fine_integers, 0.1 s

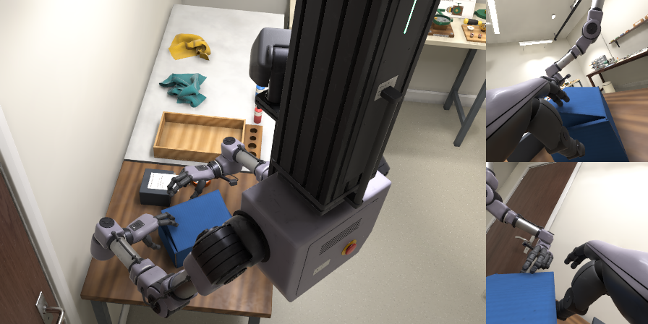R 535 6 162, -6 79 -62, 24 61 76, 80, tips 16 -1 125, 25 94 125, 5 94 125, -11 40 66, -27 37 59. L 459 120 121, -12 -60 -79, -16 80 -58, 80, tips 15 1 124, 25 -94 126, 5 -95 125, -11 -40 66, -27 -38 59. Base. Camera -421 604 1562, 50 -46 -73, -62 -78 6
53520,585,16226,-2833,-26780,-12912,7970,1610,-68,12457,2480,9383,12531,500,9421,12536,-1128,3983,6602,-2700,3735,5914,45869,12032,12148,1668,-28246,9337,8032,1495,69,12429,2483,-9432,12559,500,-9494,12521,-1129,-3986,6583,-2709,-3781,5931,0,0,0

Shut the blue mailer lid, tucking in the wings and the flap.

54563,329,16290,-2874,-26755,-12930,7793,1846,79,12489,2481,9336,12528,500,9356,12536,-1130,3982,6611,-2725,3729,5922,46664,12054,11544,1081,-28141,8928,7909,1507,-4,12443,2476,-9449,12557,500,-9214,12538,-1129,-3978,6626,-2695,-3765,5868,8,-3,-1
